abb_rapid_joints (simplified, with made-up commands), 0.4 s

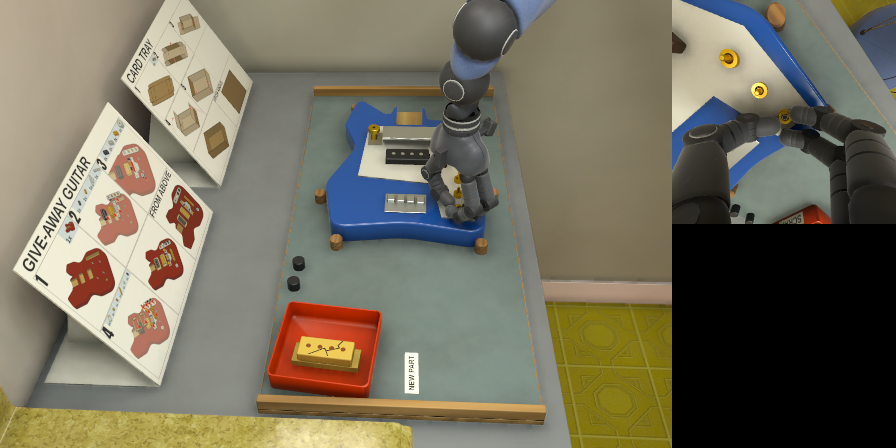R joints 120 39 -120 118 -70 16 18, 671 -206 61, -1 0 -100, -84 54 1, 4, tips 0 -16 159, 15 16 161, -15 5 158. Torso joints 550. Base. Camera 489 762 911, 29 -68 -67, -93 -35 -5
MoveAbsJ [120.2,39.3,-120.2,118.4,-70.4,15.6,18.0], v10, fine, tool0;
g_MoveTo 3.7;
Set_thumb [0.0,-15.6,158.5];
Set_index [15.2,15.6,160.8];
Set_middle [-15.2,5.4,158.0];
Set_torso [550.2];
Set_base [0.0,0.0,0.0];

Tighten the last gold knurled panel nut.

MoveAbsJ [119.1,39.5,-118.9,118.1,-71.7,15.2,39.2], v20, fine, tool0;
g_MoveTo 5.9;
Set_thumb [0.0,-17.6,158.6];
Set_index [15.2,17.3,160.8];
Set_middle [-15.2,7.4,158.0];
